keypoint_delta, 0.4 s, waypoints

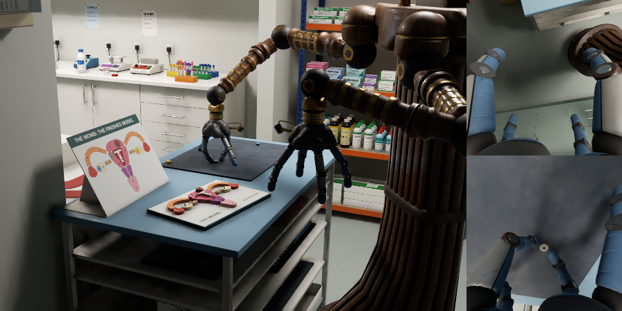R -67 746 2446, 1 100 0, -83 0 -55, 27, tips 0 -24 179, 146 0 158, 0 23 179, -140 0 163. L 220 540 1536, 0 100 0, -16 0 99, 195, tips 0 110 179, 110 0 179, 0 -110 179, -110 0 179. Base. Camera 774, 0 29 96, 100 -1 0

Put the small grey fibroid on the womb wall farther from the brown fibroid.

R500502500492500494507500505t500505500m500495500r494500494 L501500500 B500500500
